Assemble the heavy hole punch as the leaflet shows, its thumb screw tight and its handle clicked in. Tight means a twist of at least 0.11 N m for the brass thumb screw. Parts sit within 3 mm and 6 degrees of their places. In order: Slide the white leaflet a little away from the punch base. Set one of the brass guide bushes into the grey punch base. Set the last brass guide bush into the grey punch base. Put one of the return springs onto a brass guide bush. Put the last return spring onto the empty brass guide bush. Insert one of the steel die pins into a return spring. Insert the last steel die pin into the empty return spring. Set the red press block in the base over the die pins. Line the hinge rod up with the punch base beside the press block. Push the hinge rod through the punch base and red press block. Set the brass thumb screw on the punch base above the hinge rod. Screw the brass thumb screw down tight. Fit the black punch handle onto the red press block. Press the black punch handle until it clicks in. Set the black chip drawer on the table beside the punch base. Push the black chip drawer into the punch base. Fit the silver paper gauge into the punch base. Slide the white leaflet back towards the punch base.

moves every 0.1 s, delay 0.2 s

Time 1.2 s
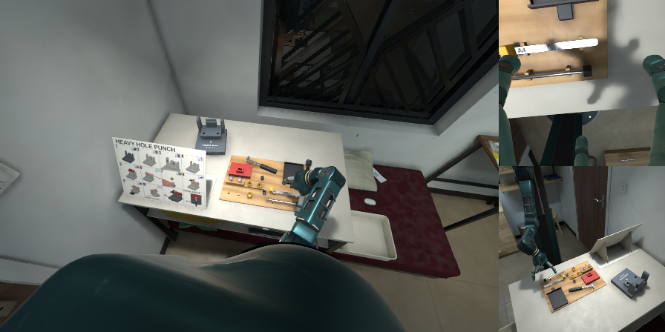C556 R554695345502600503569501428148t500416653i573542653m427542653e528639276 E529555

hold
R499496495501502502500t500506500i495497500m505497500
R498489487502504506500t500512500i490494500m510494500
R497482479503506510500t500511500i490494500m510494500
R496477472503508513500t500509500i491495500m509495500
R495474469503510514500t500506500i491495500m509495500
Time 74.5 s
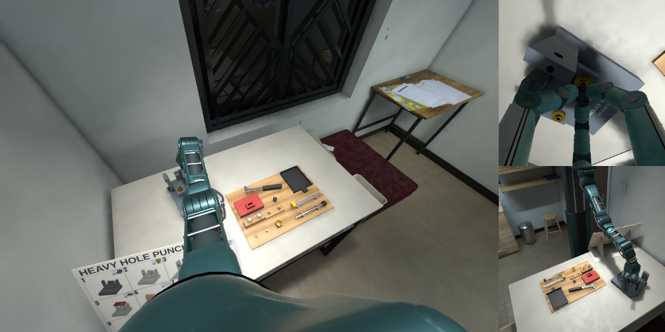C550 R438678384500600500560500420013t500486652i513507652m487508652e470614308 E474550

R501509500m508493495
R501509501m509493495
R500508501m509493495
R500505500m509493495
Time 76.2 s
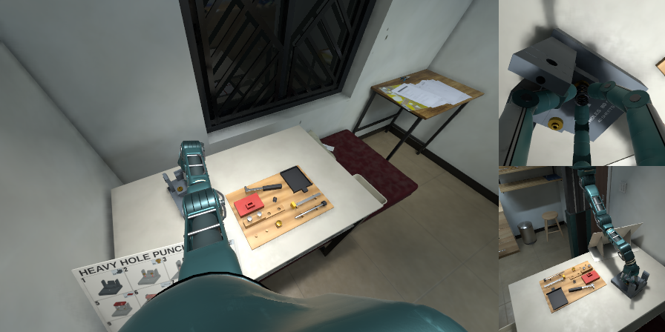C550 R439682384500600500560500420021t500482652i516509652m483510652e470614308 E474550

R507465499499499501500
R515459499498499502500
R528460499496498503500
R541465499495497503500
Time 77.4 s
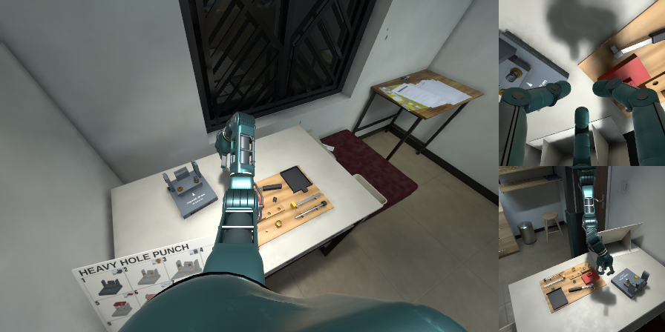C550 R484660382493599490572498431032t500476652i521512652m479512652e497616311 E474550

R547527490502495500500
R546528488502496499500
R544530485503496498500
R544530483504495498500
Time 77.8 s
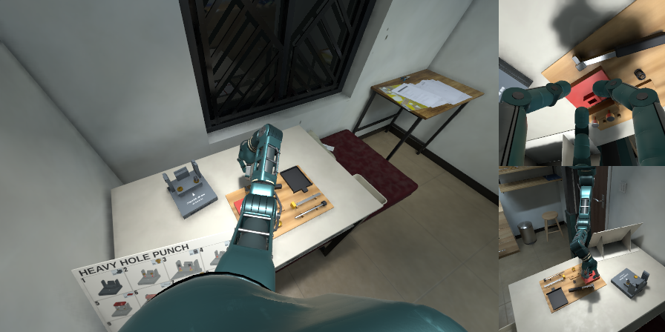C550 R504671378494600492577500436032t500476652i521512652m479512652e507619306 E474550

R542529480504494498500
R539527478504494497500
R532523480503495497500
R523517484502496498500
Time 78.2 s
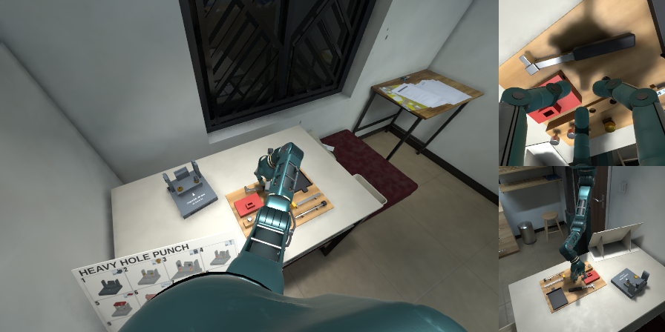C550 R522683370498600498582501443032t500476652i521512652m479512652e515625299 E474550

R512509491
hold
R500500500500500499500
hold
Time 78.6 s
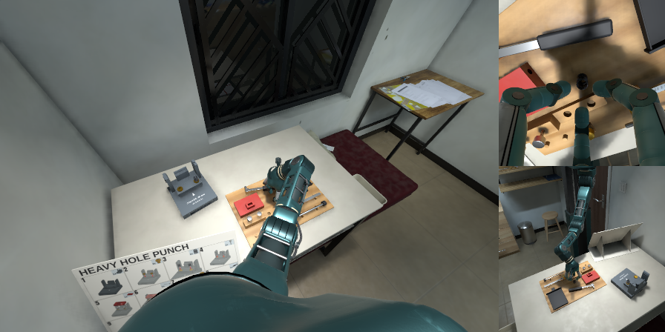C550 R529688365499600500584501446032t500476652i521512652m479512652e517628295 E474550

R500500500500500500500
hold
hold
R500509500
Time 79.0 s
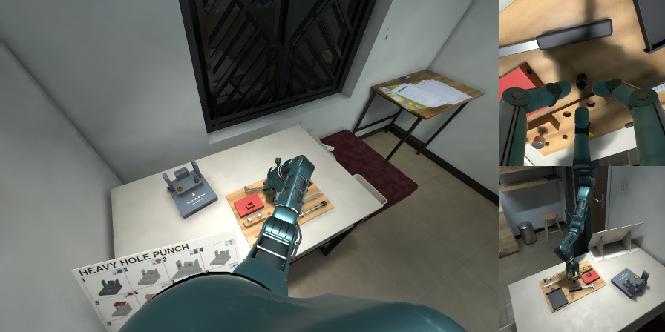C550 R529688365500600500584500446032t500476652i521512652m479512652e517628295 E474550

R499519500
R499524499
R500521500
R500512500
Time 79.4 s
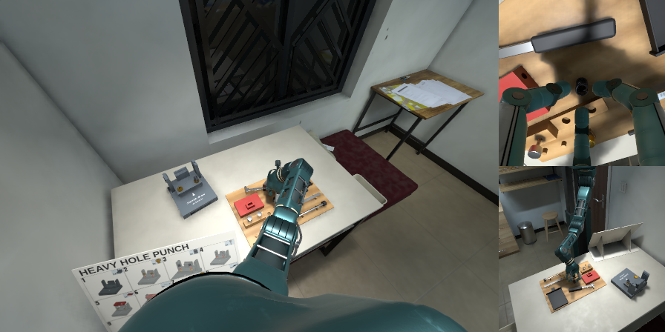C550 R529695365500600500584500446032t500476652i521512652m479512652e517627296 E474550

R500504500
hold
hold
Rt500502500i498499500m502499500
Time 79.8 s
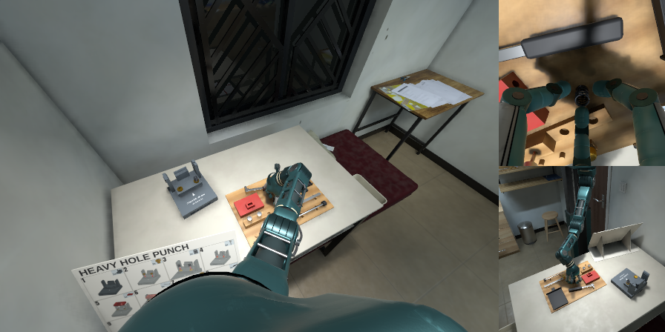C550 R529698365500600500584500446032t500476652i521512652m479512652e518627296 E474550

Rt500504500i496498500m504498500
Rt500504500
Rt500504500i496498500m504498500
Rt500504500i496497500m504498500
Rt500504500i496498500m504498500
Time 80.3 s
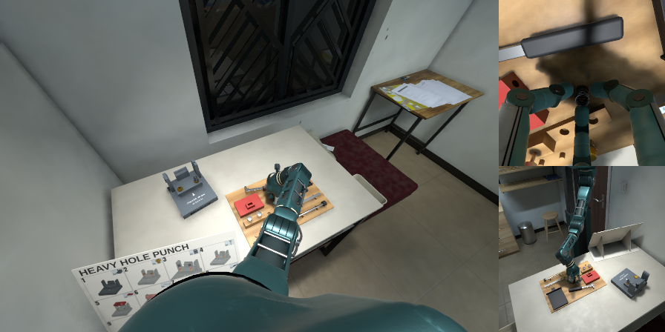C550 R529698365500600500584500446023t500480652i517510652m482510652e518627296 E474550

Rt500504500i496497500m504498500
Rt500504500i495497500m504498500
Rt500501500i499499500m501500500
Rt500503498i495497497m504498497
Rt500506496i491495494m509495495
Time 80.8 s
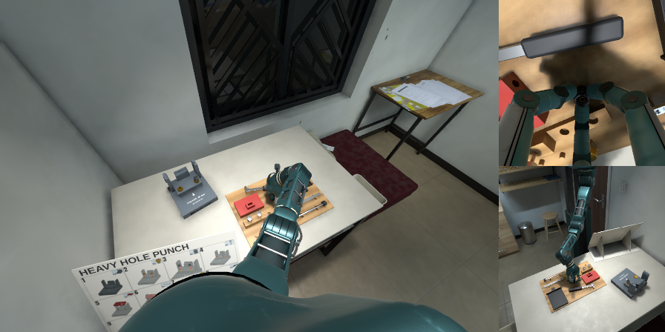C550 R529698365500600500584500446015t500484653i513508653m486508653e518627296 E474550

Rt500507496i490494494m510494495
Rm509495496
hold
hold
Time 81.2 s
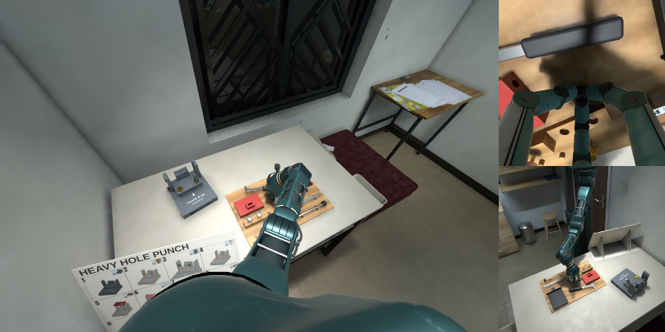C550 R529698365500600500584500446013t500485652i512507652m487508652e518627296 E474550

R500487500
R500474502500502500500
R499467507499508499500
R497465511499514499500
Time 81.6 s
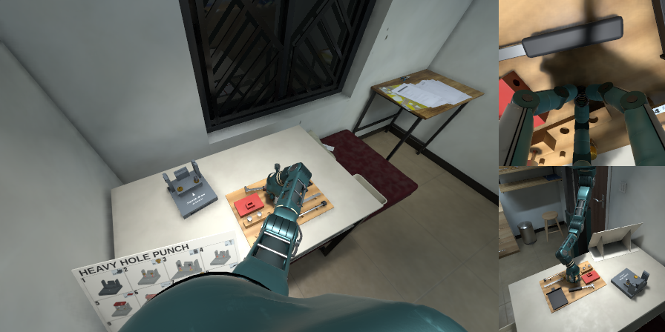C550 R529694365500600500584500446013t500485652i512507652m487508652e517628295 E474550

R496463515499518499500
R495462516498519499500
R496461517498520499500
R496461517499520499500
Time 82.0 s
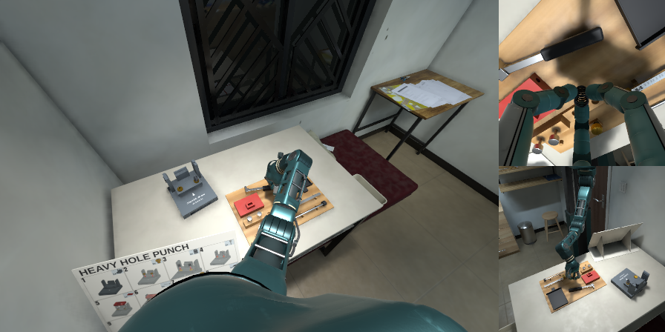C550 R528679370501600499571498429013t500485652i512507652m487508652e515626298 E474550

R496462517499520499500
R496462517498519498500
R496462516498519498500
R496463516499519499500
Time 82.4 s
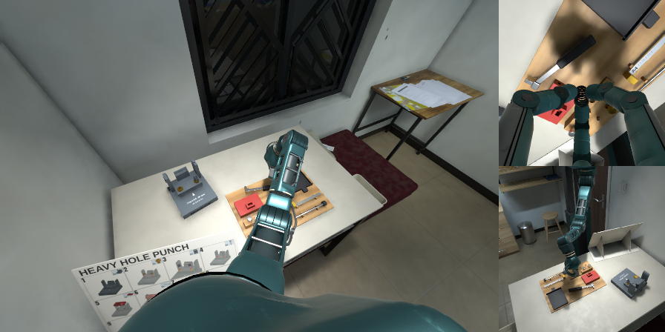C550 R526663377502600496547496412013t500485652i512507652m487508652e513620304 E474550

R497469513499516499500
R497477509499511499500
R498488505500506499500
hold
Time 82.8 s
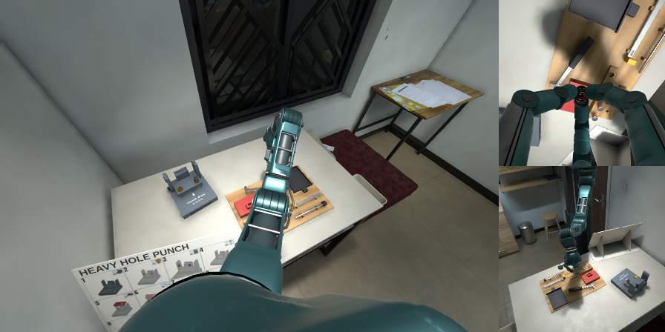C550 R525649383502600494524493403013t500485652i512507652m487508652e512612311 E474550

hold
hold
B500500503
B500500512
Ri492494495m508494495 B500500526
